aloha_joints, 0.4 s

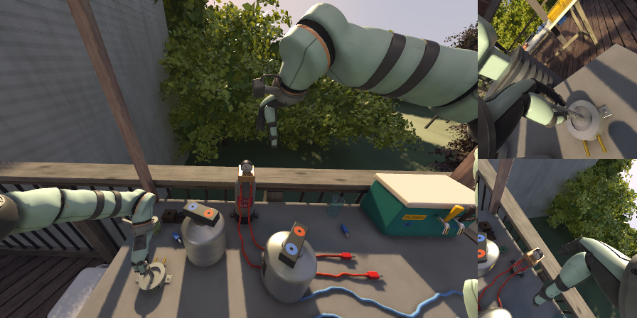R joints 117 72 -75 109 -121 103 -148, 459 -167 505, 0 0 -100, 100 0 0, 81, tips 13 -10 103, 18 89 104, 3 90 105. L joints 92 41 -120 75 -71 93 5, 422 212 102, 0 0 -100, 100 4 0, 9, tips 13 -27 104, 20 -49 105, 5 -48 105. Torso joints 315. Base. Camera 114 -19 666, 83 -19 -53, -21 -98 1
[1.611, 0.719, -2.088, 1.315, -1.232, 1.630, 0.079, 0.11, 0.013, -0.027, 0.104, 0.020, -0.049, 0.105, 0.005, -0.048, 0.105, 2.048, 1.263, -1.305, 1.909, -2.113, 1.800, -2.582, 1.00, 0.013, -0.010, 0.103, 0.018, 0.089, 0.104, 0.003, 0.090, 0.105, 0.315, 0.000, 0.000, 0.000]

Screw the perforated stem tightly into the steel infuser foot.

[1.666, 0.647, -2.146, 1.353, -1.367, 1.672, -0.149, 0.00, 0.014, -0.039, 0.101, 0.019, -0.043, 0.103, 0.005, -0.045, 0.104, 2.049, 1.264, -1.304, 1.912, -2.113, 1.802, -2.581, 1.00, 0.013, -0.010, 0.103, 0.018, 0.089, 0.104, 0.003, 0.090, 0.105, 0.315, 0.000, 0.000, 0.000]
